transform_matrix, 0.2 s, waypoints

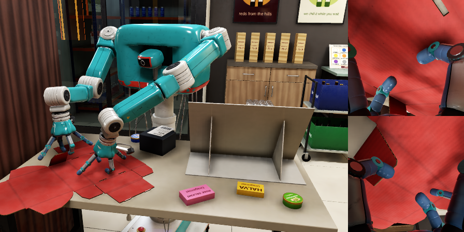R 559 -120 65, 4 12 -99, 39 91 13, 43, tips 0 -28 112, 95 0 110, 0 28 111, -95 0 109. L 510 0 14, -13 -33 -94, 36 87 -35, 41, tips 0 27 111, 93 0 111, 0 -28 111, -95 0 110. Base. Camera 1286 645 535, -86 -39 -31, -42 91 1
right matrix: -0.919 0.391 0.044 0.559 0.394 0.911 0.124 -0.120 0.009 0.131 -0.991 0.065; gripper: 0.043; thumb: 0.000 -0.028 0.112; index: 0.095 0.000 0.110; middle: 0.000 0.028 0.111; ring: -0.095 0.000 0.109
left matrix: -0.925 0.357 -0.126 0.510 0.379 0.865 -0.328 0.000 -0.008 -0.351 -0.936 0.014; gripper: 0.041; thumb: 0.000 0.027 0.111; index: 0.093 0.000 0.111; middle: 0.000 -0.028 0.111; ring: -0.095 0.000 0.110
base: 0.000 0.000 0.000

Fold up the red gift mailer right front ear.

right matrix: -0.919 0.392 0.039 0.557 0.394 0.910 0.128 -0.127 0.015 0.134 -0.991 0.080; gripper: 0.042; thumb: 0.000 -0.028 0.111; index: 0.097 0.000 0.109; ring: -0.096 0.000 0.108
left matrix: -0.922 0.361 -0.141 0.507 0.387 0.858 -0.337 -0.001 0.000 -0.365 -0.931 0.006; gripper: 0.044; thumb: 0.000 0.031 0.113; index: 0.096 0.000 0.108; ring: -0.097 0.000 0.108
base: 0.000 0.000 -0.001
